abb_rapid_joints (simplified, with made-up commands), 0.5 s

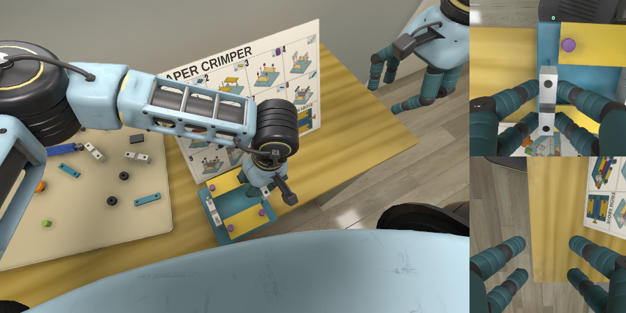R joints 101 91 -76 131 106 -109 28, 323 -343 305, 0 0 -100, 97 24 0, 40, tips 19 -28 131, 19 28 131, -19 28 131, -19 -28 132. L joints 89 -6 -104 100 -94 76 -148, 279 -114 104, -1 -1 -100, -25 97 0, 10, tips 18 13 130, 19 -13 131, -19 -14 131, -19 12 131. Torso joints 763. Base. Head -13 63. Camera 114 -17 602, 44 -10 -89, -22 -98 0
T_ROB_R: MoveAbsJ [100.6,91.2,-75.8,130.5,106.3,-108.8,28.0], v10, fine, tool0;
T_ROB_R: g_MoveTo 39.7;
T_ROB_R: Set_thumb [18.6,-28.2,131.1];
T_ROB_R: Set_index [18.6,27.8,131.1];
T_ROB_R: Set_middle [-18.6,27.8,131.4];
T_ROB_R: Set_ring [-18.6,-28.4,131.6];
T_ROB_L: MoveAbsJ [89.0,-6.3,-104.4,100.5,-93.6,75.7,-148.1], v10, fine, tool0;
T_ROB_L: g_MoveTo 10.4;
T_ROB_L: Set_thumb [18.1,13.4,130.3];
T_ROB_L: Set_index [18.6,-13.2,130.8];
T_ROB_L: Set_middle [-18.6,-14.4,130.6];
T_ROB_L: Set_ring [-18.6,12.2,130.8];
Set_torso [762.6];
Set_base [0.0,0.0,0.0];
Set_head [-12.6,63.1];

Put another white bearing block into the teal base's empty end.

T_ROB_R: g_MoveTo 39.6;
T_ROB_R: Set_index [18.6,27.9,131.0];
T_ROB_R: Set_middle [-18.6,27.9,131.3];
T_ROB_R: Set_ring [-18.6,-28.5,131.6];
T_ROB_L: MoveAbsJ [88.1,-6.6,-105.6,100.0,-94.6,74.7,-148.0], v10, fine, tool0;
T_ROB_L: g_MoveTo 0.0;
T_ROB_L: Set_thumb [18.1,2.8,126.0];
T_ROB_L: Set_index [18.6,5.9,121.6];
T_ROB_L: Set_middle [-18.6,5.0,121.6];
T_ROB_L: Set_ring [-18.6,-6.6,121.9];
Set_base [0.1,-0.1,0.0];
